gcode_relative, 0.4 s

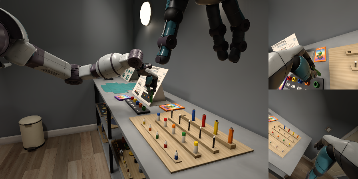R 546 -408 406, 0 0 -100, 100 0 0, 119, tips 21 -14 152, 30 130 154, 6 130 155. L 807 277 143, 3 2 -100, -89 -45 -3, 0, tips 21 -43 153, 24 -72 155, 9 -55 80. Base. Camera 323 -657 415, 36 90 -23, 93 -37 -2

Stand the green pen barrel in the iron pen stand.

T2 G91 G1 X-26.3 Y31.5 Z-11.5 A0.0 B0.0 C0.0 S0.6
